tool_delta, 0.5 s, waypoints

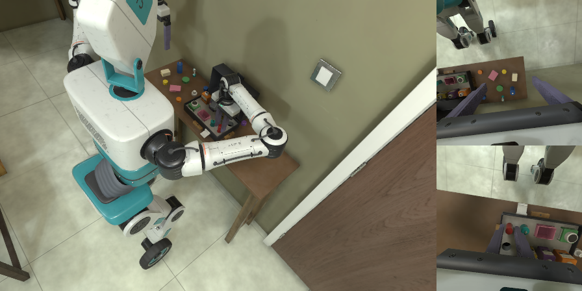R 138 915 758, 0 100 0, -67 0 74, 30. L -174 732 1089, 0 100 0, -67 0 75, 128. Base. Camera 980, 11 81 58, 99 -14 0

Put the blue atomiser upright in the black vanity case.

R504482456 L463500540500497500460 B500500500
